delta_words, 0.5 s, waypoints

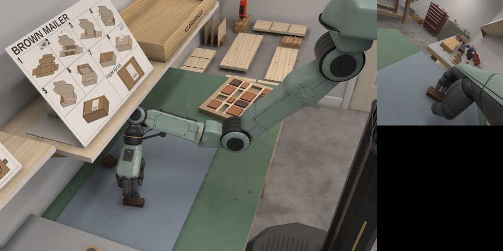R -211 981 854, 1 100 0, -25 0 -97, 36, tips 19 29 148, 31 84 150, 8 84 150, -13 48 79. Base. Camera 1050, -2 64 77, 100 3 0

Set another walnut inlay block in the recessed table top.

R left 16 down 5 near 22 ccw 3 close 1t500500500i500499500m500500500r500500500 B500500499
